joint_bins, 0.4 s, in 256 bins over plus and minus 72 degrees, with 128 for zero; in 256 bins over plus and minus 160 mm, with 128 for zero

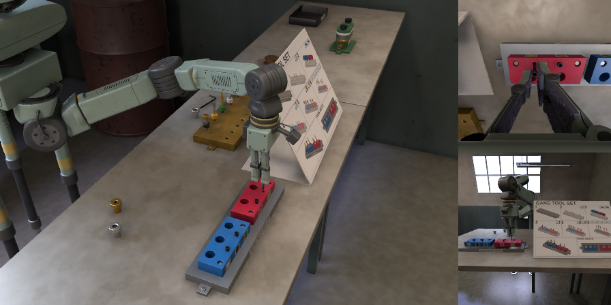R joints -42 106 80 67 79 106 -28, 825 72 100, 0 0 -100, -1 -100 0, 8. Torso joints 570. Base. Camera 1118 -765 767, -34 75 -56, 91 41 -1

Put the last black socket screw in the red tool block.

128 128 128 128 128 127 129 0 128 128 128 128
